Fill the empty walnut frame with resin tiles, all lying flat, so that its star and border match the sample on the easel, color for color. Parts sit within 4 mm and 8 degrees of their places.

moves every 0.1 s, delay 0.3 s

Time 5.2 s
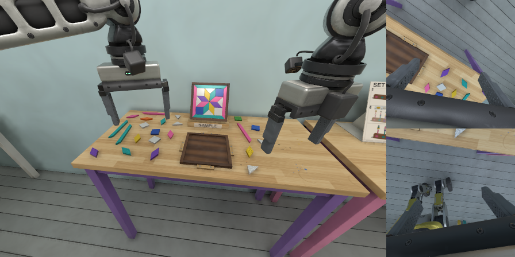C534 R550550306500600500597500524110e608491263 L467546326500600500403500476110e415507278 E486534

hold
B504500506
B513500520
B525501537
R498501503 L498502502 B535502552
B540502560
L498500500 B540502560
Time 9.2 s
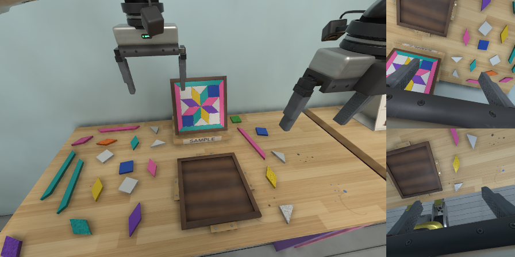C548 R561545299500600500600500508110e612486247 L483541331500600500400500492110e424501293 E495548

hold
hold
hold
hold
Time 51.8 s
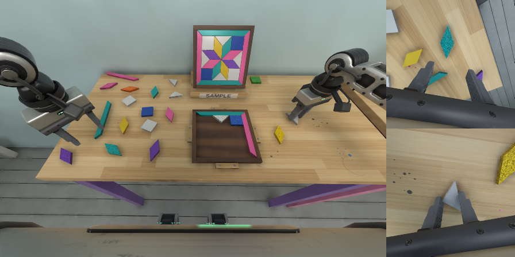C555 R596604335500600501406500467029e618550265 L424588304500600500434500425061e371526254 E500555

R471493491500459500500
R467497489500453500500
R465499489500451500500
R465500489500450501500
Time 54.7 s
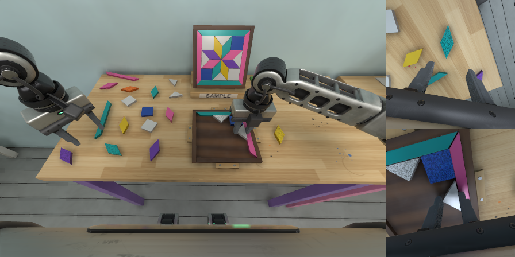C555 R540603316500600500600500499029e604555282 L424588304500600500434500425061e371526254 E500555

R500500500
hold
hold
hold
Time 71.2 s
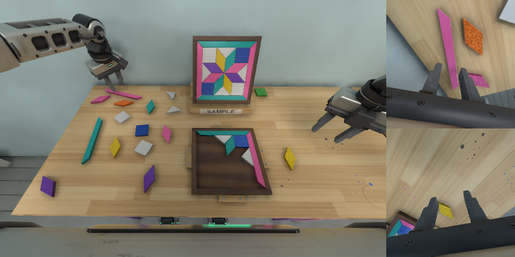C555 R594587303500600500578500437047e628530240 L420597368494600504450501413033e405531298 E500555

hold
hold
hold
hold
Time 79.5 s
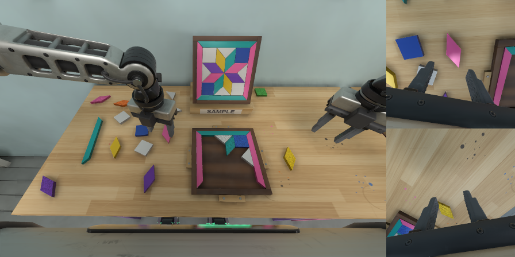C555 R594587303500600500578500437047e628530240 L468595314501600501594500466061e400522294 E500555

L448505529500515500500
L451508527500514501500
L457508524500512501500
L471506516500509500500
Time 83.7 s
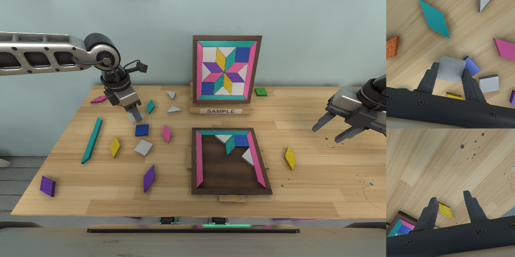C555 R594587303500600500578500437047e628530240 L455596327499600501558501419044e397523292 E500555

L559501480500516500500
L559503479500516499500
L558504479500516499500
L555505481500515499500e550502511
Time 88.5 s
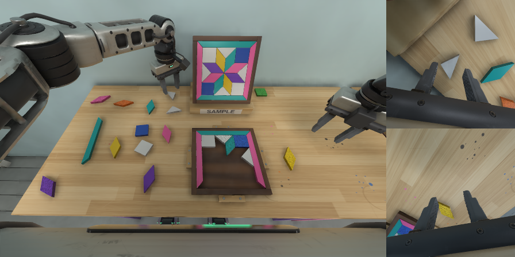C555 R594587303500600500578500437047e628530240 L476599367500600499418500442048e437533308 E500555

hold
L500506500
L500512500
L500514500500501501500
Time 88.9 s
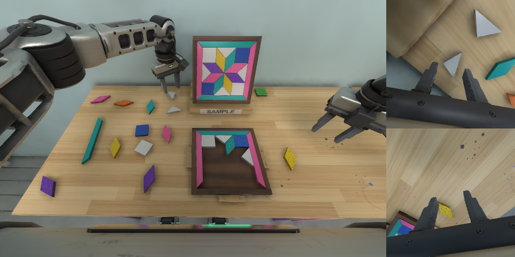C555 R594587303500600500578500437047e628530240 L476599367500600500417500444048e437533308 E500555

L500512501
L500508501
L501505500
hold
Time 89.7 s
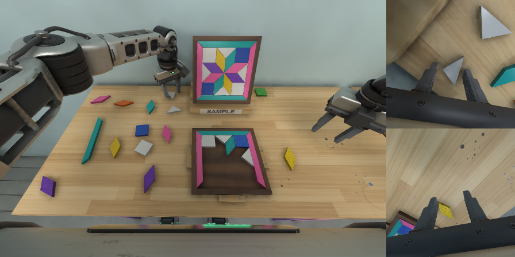C555 R594587303500600500578500437047e628530240 L476606368499600500416499445048e439537308 E500555

hold
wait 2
L500493500
L501486498
L502481490500504500500
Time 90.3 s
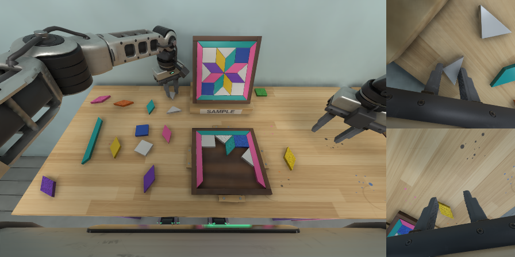C555 R594587303500600500578500437047e628530240 L476606368499600500416499445030e439537308 E500555

L504481479500510500500
L510486463500518500500
L515493450500524500500
L521498442499527500500e480490496
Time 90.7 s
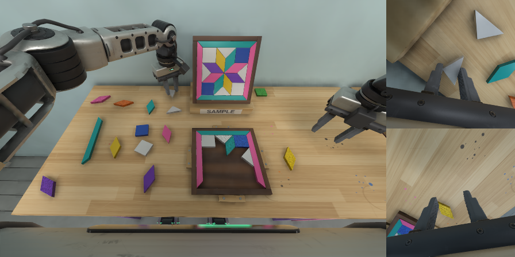C555 R594587303500600500578500437047e628530240 L477599364499600500414500449030e433532307 E500555

L527500438499528500500e490492497
L531501436499522500500e501494500
L533501437499513500500
L535502437499506500500
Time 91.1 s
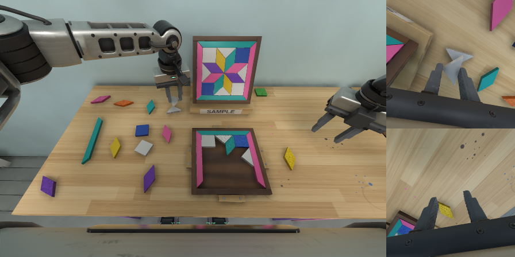C555 R594588303500600500578500437047e628530240 L483597346499600501403500478030e424529306 E500555

L536504438
L533506442
L528507447
L519506462
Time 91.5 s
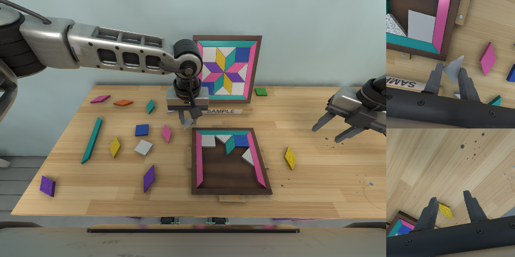C555 R594587303500600500578500437047e628530240 L499597315499600501400499500030e431526307 E500555

L510504479
L504502491
hold
hold
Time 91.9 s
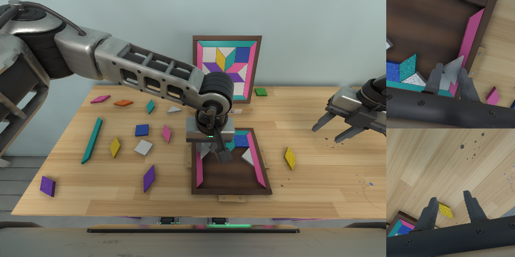C555 R594587303500600500578500437047e628530240 L509599295499600501400499500030e441528308 E500555

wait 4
L500500501
hold
hold
hold
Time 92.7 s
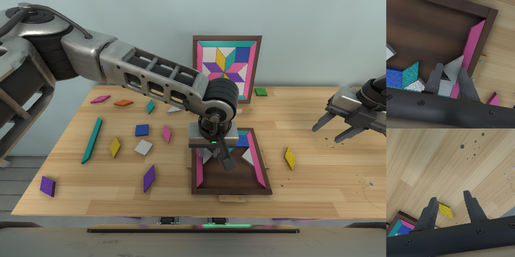C555 R594587303500600500578500437047e628530240 L510600294500600501400500500030e441529308 E500555

hold
L500502500
L500504499
L500505499
L500505500
L500505501
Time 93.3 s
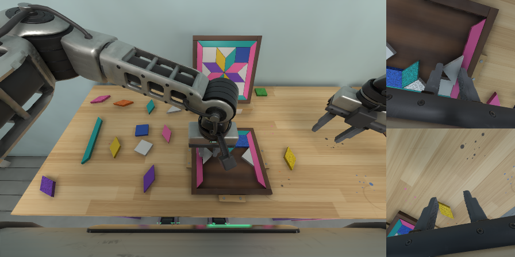C555 R594587303500600500578500437047e628530240 L510600294500600501400500500030e441529308 E500555

L499504500
hold
L500500500500500500510
L500500500500500500509
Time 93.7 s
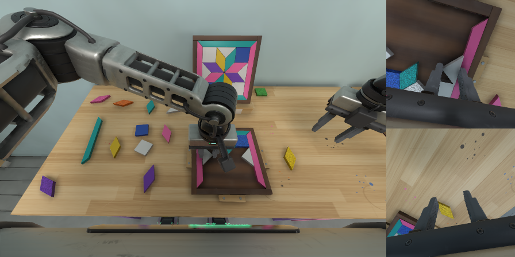C555 R594587303500600500578500437047e628530240 L510602294500600501400500500030e441530308 E500555

hold
hold
hold
hold
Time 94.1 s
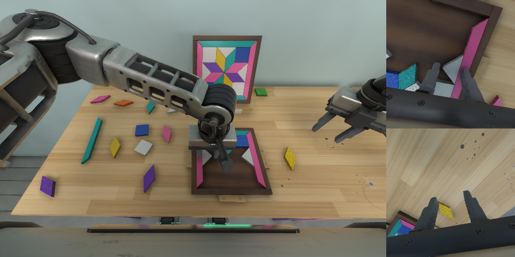C555 R594587303500600500578500437047e628530240 L510603294500600501400500500039e441530308 E500555

L500494500
L499488501500500500495
L491484502
L481484504
L465488507500499500500
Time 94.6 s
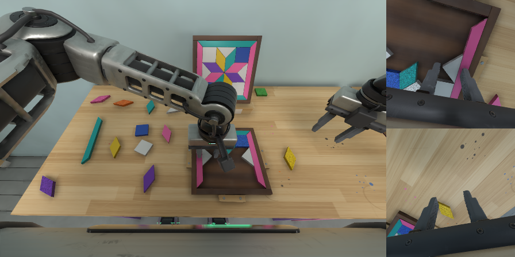C555 R594587303500600500578500437047e628530240 L509600294500600501400500500037e441529308 E500555

L451494509499498500500
L442498510499498500500
L440499510500498501500
L440500511500498501500e443494472
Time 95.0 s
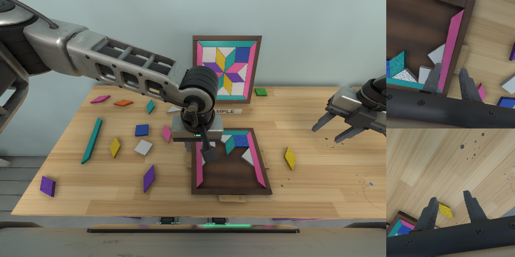C555 R594587303500600500578500437047e628530240 L495595297500600500400500499034e425525306 E500555

L440500511500498500500
L439500511500498500500
L438500511500498501500
L439500511500498501500
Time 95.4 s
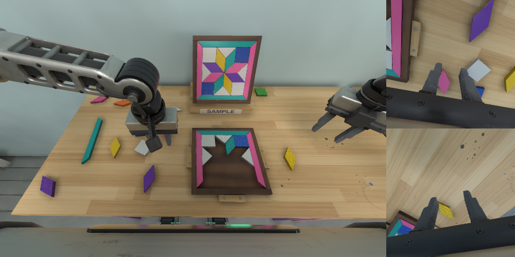C555 R594587303500600500578500437047e628530240 L468595302500600500400500496034e398524293 E500555

L439500511500498501500
L439502511500498501500
L440503511500498500500e480503459
L444504510500498500500e486502466
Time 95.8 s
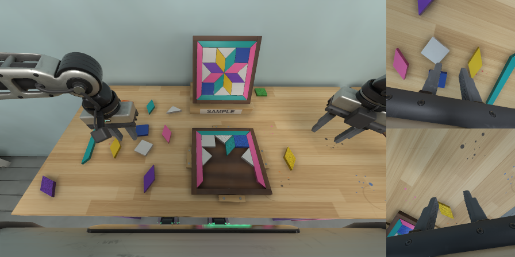C555 R594587303500600500578500437047e628530240 L442595307500600500400500493034e379525273 E500555

L451504509
L467504506500499501500
L483502504
L493501502
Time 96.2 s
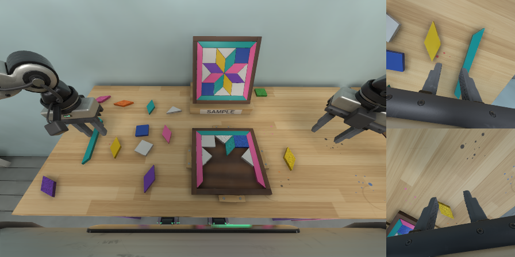C555 R594587303500600500578500437047e628531240 L420597311501600500400501490034e373527259 E500555

L498500501
hold
hold
L501508500
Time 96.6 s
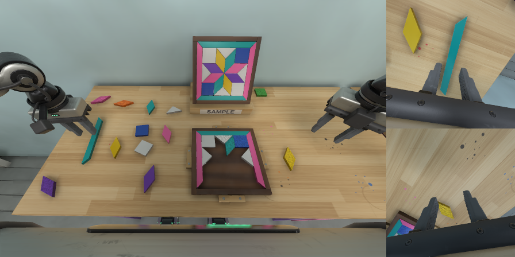C555 R594587303500600500578500437047e628530240 L412598312500600500401500490034e371528254 E500555

L501516500
L500518500
L500515500
L500510500
L500505500
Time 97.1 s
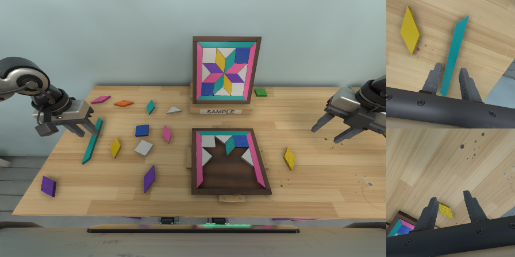C555 R594587303500600500578500437047e628530240 L413602312500600500401500490034e372529256 E500555

L500502500
hold
L500500500500500500467
hold
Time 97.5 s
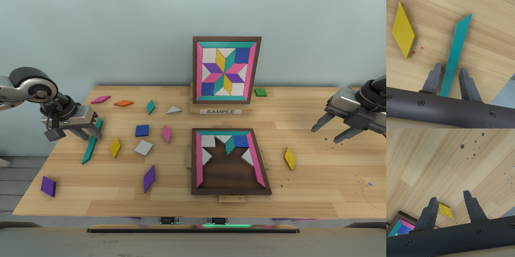C555 R594587303500600500578500437047e628530240 L413606312500600500401500490034e372529256 E500555

hold
hold
hold
hold
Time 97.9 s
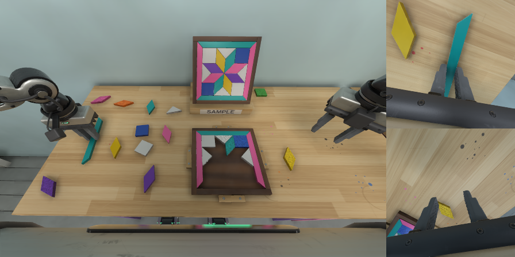C555 R594587303500600500578500437047e628530240 L412606312500600500401500490017e372529256 E500555

L501494500
L502487499
L509481497500497500500
L519480494500492500500
L536486488499486500500
L550493482499482500500e510494525
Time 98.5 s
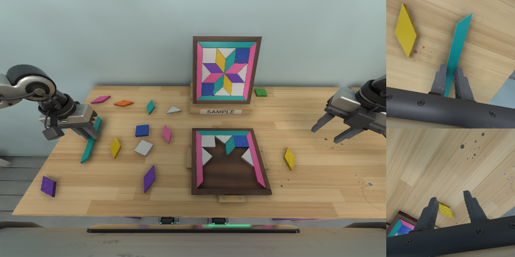C555 R594587303500600500578500437047e628530240 L413603312500600500401500490017e372529256 E500555

L558497479499479499500e514493533
L561499479499477499500
L563500478499476499500
L563500478499476499500
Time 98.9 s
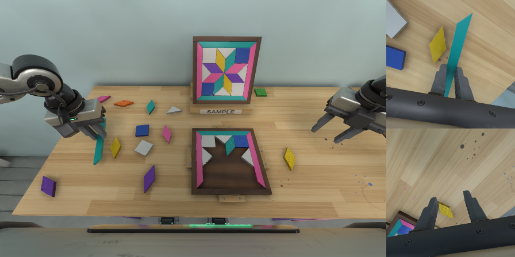C555 R594587303500600500578500437047e628530240 L431597306499600500406499467017e376526266 E500555

L563500479499476499500e543501550
L563500479499477498500e552500548
L563500479500477498500
L563500478500476499500
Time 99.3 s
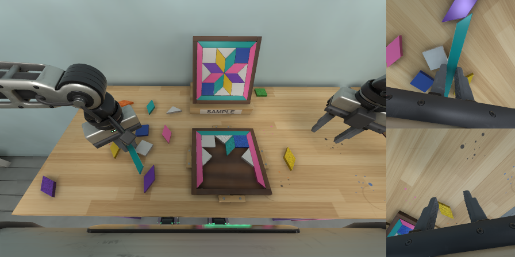C555 R594587303500600500578500437047e628531240 L458596296500600498423499436017e391526287 E500555

L563501478499476499500
L563501479500476498500e569508523
L563502479500476498500
L562502479500477499500
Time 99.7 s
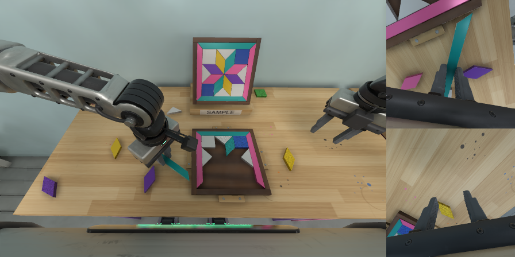C555 R594588303500600500578500437047e628531240 L482597288502600498446499416017e411528301 E500555

L558504481500478499500
L551505483500481498500
L535504489500487498500
L519502495500493499500
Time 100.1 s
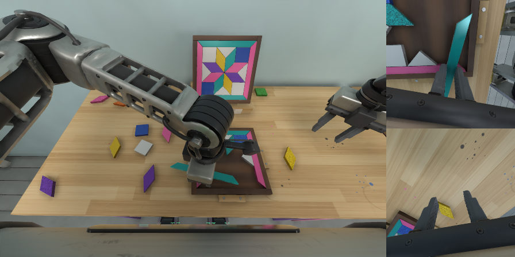C555 R594587303500600500578500437047e628530240 L512597277503600499482500402017e449532308 E500555

L507501499500497499500
hold
hold
L500501500
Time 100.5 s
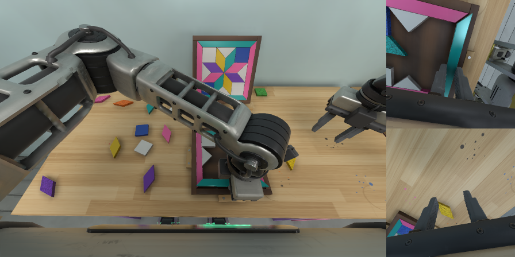C555 R594587303500600500578500437047e628530240 L525599272505600500499500400017e459534306 E500555

L500503500
L500504500
L500505500
L500506500
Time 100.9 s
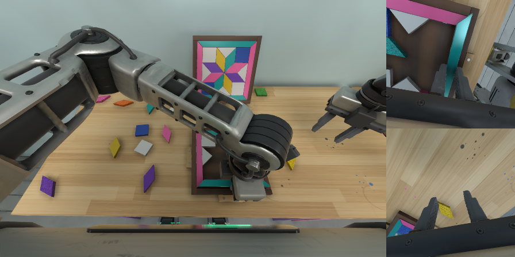C555 R594587303500600500578500437047e628530240 L525599273505600500499500400017e459535306 E500555

L499505500
L498504500
L497502501500500501500
L498502500500500502500
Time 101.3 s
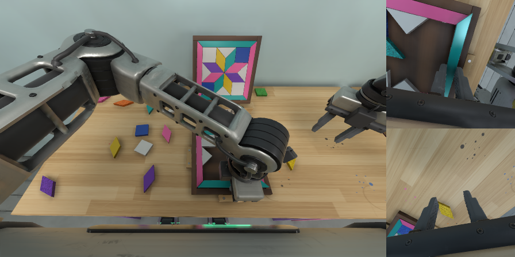C555 R594587303500600500578500437047e628530240 L525601273505600500499500400017e459536306 E500555

L499502500500500504500
L500502500500500504500
L501502500500499502510
L500502500500500501508
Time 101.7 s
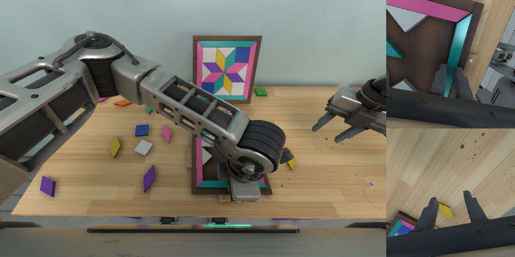C555 R594587303500600500578500437047e628530240 L524602273503600500499500400017e460536306 E500555

L500501500
L500500500500500500500
hold
hold
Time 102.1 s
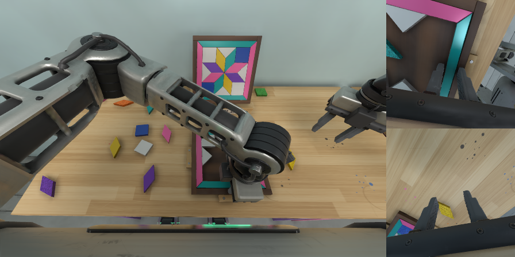C555 R594587303500600500578500437047e628530240 L525603273500600500499500400025e461536305 E500555

L500494500
L499488501500500500523
L492483505500501500500
L482482512
L466487522500503500500
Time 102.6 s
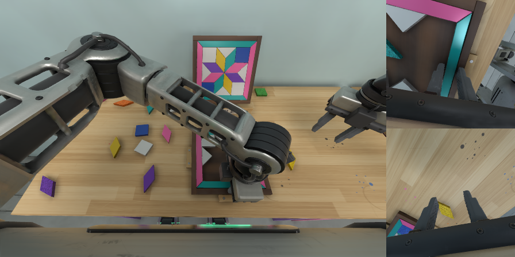C555 R594587303500600500578500437047e628530240 L524602273500600500499500400025e461535306 E500555

L452494529500505500500
L443498531500505500500
L439499530500505501500
L437500528500505501500
